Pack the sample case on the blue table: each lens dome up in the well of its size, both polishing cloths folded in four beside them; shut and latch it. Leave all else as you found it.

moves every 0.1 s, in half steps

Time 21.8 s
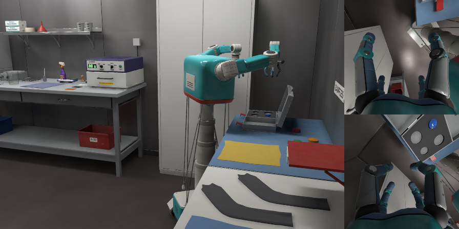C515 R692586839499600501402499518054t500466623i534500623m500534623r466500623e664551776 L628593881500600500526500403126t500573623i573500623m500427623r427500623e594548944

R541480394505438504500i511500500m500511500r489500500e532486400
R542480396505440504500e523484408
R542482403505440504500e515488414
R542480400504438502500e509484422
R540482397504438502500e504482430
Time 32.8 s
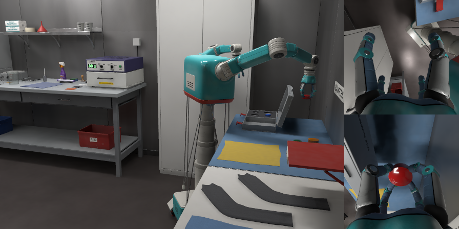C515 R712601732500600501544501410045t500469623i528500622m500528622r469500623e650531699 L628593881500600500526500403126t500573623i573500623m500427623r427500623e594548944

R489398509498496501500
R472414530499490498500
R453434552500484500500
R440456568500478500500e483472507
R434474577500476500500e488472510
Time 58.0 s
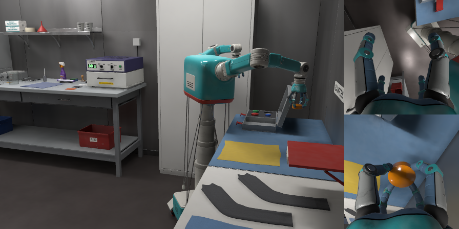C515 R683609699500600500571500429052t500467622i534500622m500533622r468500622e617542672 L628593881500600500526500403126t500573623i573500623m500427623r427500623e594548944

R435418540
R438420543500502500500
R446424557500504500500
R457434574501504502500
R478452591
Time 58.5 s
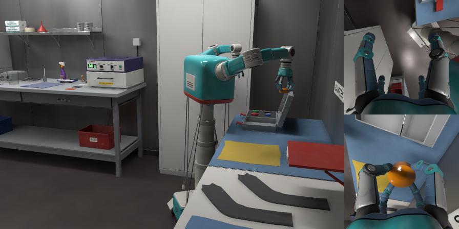C515 R668589714501600500569500427052t500467622i534500622m500533622r468500622e610541670 L628593881500600500526500403126t500573623i573500623m500427623r427500623e594548944

R495468601501502502500
R504476608
R505478609500504500500e581466547
R507484608
R508492607
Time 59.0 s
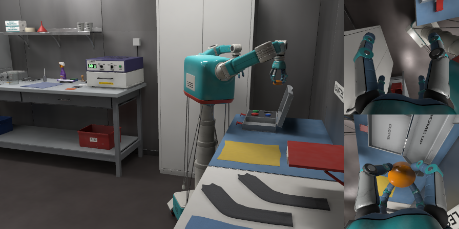C515 R668583743500600500567499426052t500467622i534500622m500533622r468500622e631533681 L628593881500600500526500403126t500573623i573500623m500427623r427500623e594548944

R510516603501502502500
R510540596501504502500
R514558587502504499500e567496566
R513570578e562504569
R512574573502502499500
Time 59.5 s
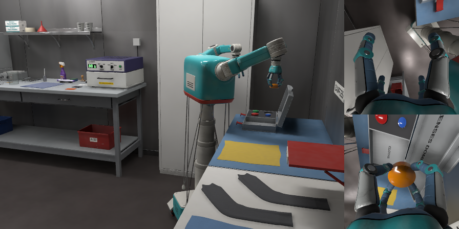C515 R672593766500600500565500424052t500467622i534500622m500533622r468500622e651530700 L628593881500600500526500403126t500573623i573500623m500427623r427500623e594548944

R514576572
R515576574500502500500
R513576575500504500500
R513576575
R513576575502502499500e539542582
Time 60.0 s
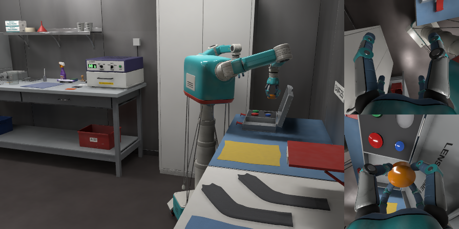C515 R676617789499600500563500422052t500467622i534500622m500533622r468500622e666540722 L628593881500600500526500403126t500573623i573500623m500427623r427500623e594548944

R514574572502502499500e532542585
R512574573502502499500
R511572572502502499500
R511564564502502499500
R508540541
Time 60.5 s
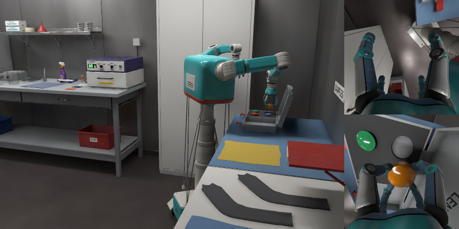C515 R680637809499600500562501421052t500467622i534500622m500533622r468500622e672553744 L628593881500600500526500403126t500573623i573500623m500427623r427500623e594548944

R501514516
R499500503
hold
hold
R500506514
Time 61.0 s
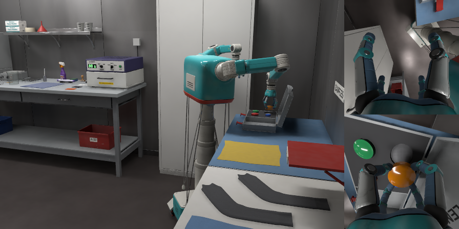C515 R681640811500600501561501421052t500467622i534500622m500533622r468500622e672555746 L628593881500600500526500403126t500573623i573500623m500427623r427500623e594548944

R501516528
R500520533
R501518531
R501516516
R499514506
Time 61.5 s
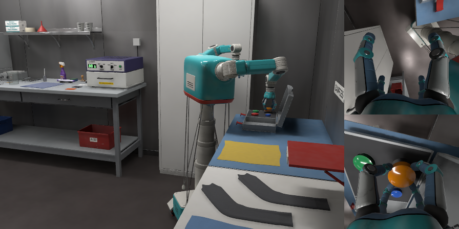C515 R681645818500600500561501421052t500467622i534500622m500533622r468500622e672560753 L628593881500600500526500403126t500573623i573500623m500427623r427500623e594548944

R499514498
R499514498
R497512499
R497512499
hold
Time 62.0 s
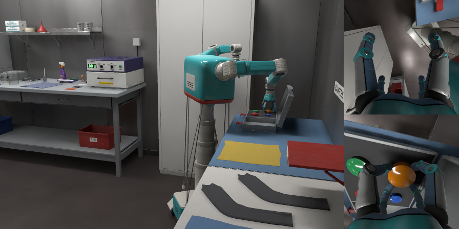C515 R681650818500600501561501421052t500467622i534500622m500533622r468500622e672563754 L628593881500600500526500403126t500573623i573500623m500427623r427500623e594548944

hold
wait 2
R500494500t500508498i488500497m500488497r511500497
Rt500503499i496500499m500496499r504500499
Rt500499500i501500500m500501500r499500500
Rt500498500i502500500m500502500r498500500
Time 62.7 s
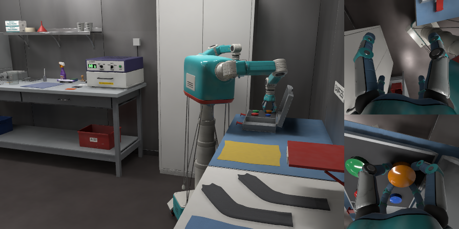C515 R681650818500600501562501421055t500466622i535500622m500534622r467500622e672563754 L628593881500600500526500403126t500573623i573500623m500427623r427500623e594548944

Rt500497500i503500500m500503500r497500500
Rt500496500i504500500m500504500r496500500
Rt500494500i506500500m500507500r493500500
Rt500495501i505500501m500506501r493500501
Rt500496501i504500501m500505501
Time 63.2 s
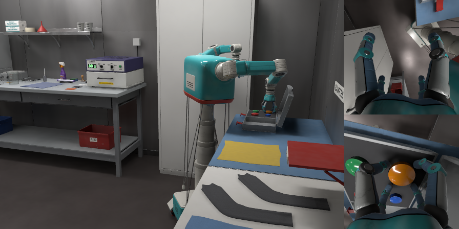C515 R681650818500600501561501421068t500459623i541500623m500541623r460500622e672563754 L628593881500600500526500403126t500573623i573500623m500427623r427500623e594548944

hold
R497492499
R497462499r499500500
R497430499
R499412498
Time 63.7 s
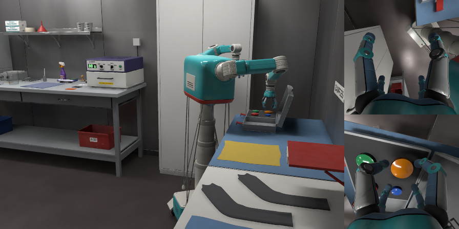C515 R681640818500600501561501421071t500458623i542500623m500542623r458500623e672559753 L628593881500600500526500403126t500573623i573500623m500427623r427500623e594548944

R499406498e494440487
R498402501
R497400499
R499400498
R499400498
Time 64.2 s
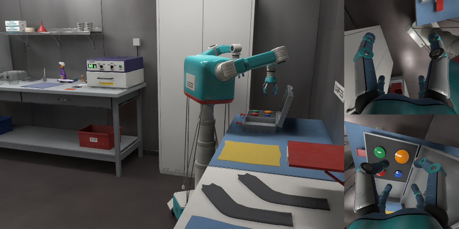C515 R681614818500600501561501421071t500458623i542500623m500542623r458500623e670544749 L628593881500600500526500403126t500573623i573500623m500427623r427500623e594548944

R498398501
R498398501
R499404498
R499414498
R499444498
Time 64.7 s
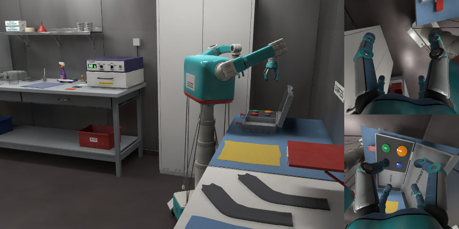C515 R681589818500600501561501421071t500458623i542500623m500542623r458500623e666532747 L628593881500600500526500403126t500573623i573500623m500427623r427500623e594548944

R497474499
hold
hold
R498498501
hold
hold
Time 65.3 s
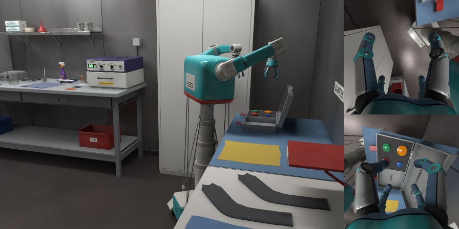C515 R681587818500600501561501421071t500458623i542500623m500542623r458500623e666531747 L628593881500600500526500403126t500573623i573500623m500427623r427500623e594548944

B499500505
B496500513
B493500523
R493494500499500498500 L493496500 B490501532
B488501541
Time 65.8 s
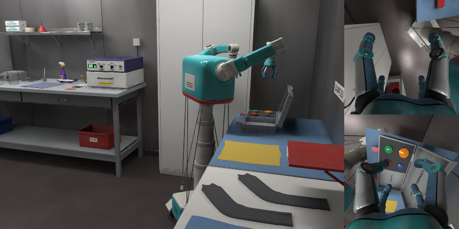C515 R679587822500600501565501424071t500458623i542500623m500542623r458500623e666531751 L623593882500600500530500405126t500573623i573500623m500427623r427500623e584548944

B486502551
R501500502 B483504559
L498498501 B481505569
B480506581
R496496501 B478507591
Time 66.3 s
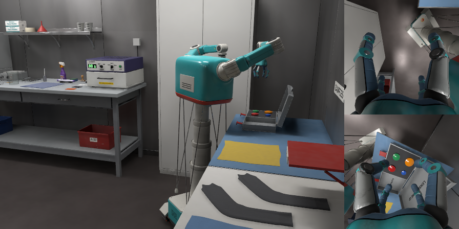C515 R666587837500600500578500437071t500458623i542500623m500542623r458500623e666531765 L599593886500600500547500412126t500573623i573500623m500427623r427500623e551548940

B476508601
B476509607
R498496501 L497498499 B476512607
B475514608
B475515610
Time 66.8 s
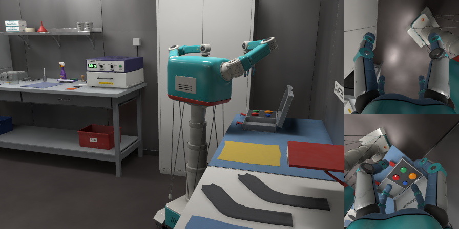C515 R643587857500600500592500461071t500458623i542500623m500542623r458500623e664531788 L566593885500600500570500429126t500573623i573500623m500427623r427500623e504548924

B475518607
B476520602
B477523599
B478524596
B479526591
